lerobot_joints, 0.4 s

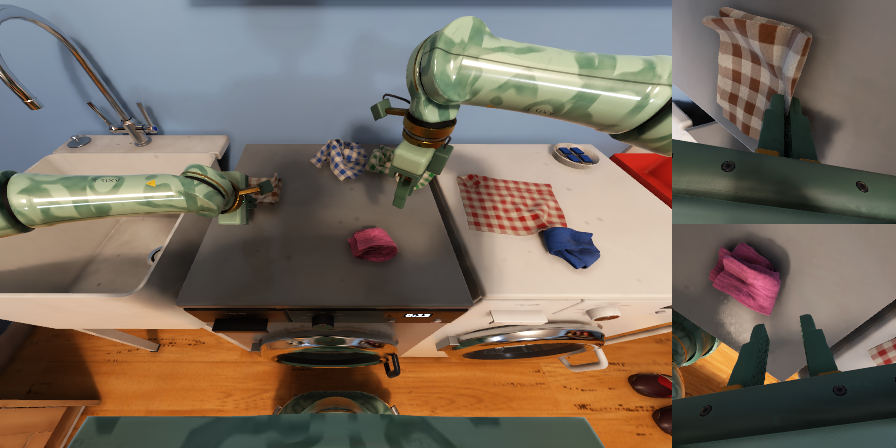R joints 109 34 -91 105 135 -112 51, 479 -129 996, 0 1 -100, 84 -55 0, 31. L joints 97 50 -107 113 59 -71 11, 575 222 872, 62 -2 -78, -78 0 -62, 3. Torso joints 270. Base. Head 0 52. Camera 170 0 1298, 62 0 -78, 0 -100 0
{"right_j1.pos": 109.1, "right_j2.pos": 34.2, "right_j3.pos": -90.6, "right_j4.pos": 104.9, "right_j5.pos": 134.5, "right_j6.pos": -111.9, "right_j7.pos": 50.5, "right_grip.pos": 28, "left_j1.pos": 96.6, "left_j2.pos": 49.9, "left_j3.pos": -106.9, "left_j4.pos": 113.5, "left_j5.pos": 59.4, "left_j6.pos": -71.3, "left_j7.pos": 11.3, "left_grip.pos": 3, "t1.pos": 269.7, "forward.pos": 0.0, "left.pos": 0.0, "turn_left.pos": 0.0, "pan.pos": 0.1, "tilt.pos": 51.7}

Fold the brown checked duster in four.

{"right_j1.pos": 109.1, "right_j2.pos": 34.2, "right_j3.pos": -90.6, "right_j4.pos": 105.0, "right_j5.pos": 134.6, "right_j6.pos": -111.9, "right_j7.pos": 50.5, "right_grip.pos": 28, "left_j1.pos": 96.8, "left_j2.pos": 50.3, "left_j3.pos": -106.8, "left_j4.pos": 114.4, "left_j5.pos": 59.6, "left_j6.pos": -72.0, "left_j7.pos": 11.8, "left_grip.pos": 13, "t1.pos": 269.7, "forward.pos": 0.0, "left.pos": -0.1, "turn_left.pos": 0.0, "pan.pos": 0.2, "tilt.pos": 51.7}
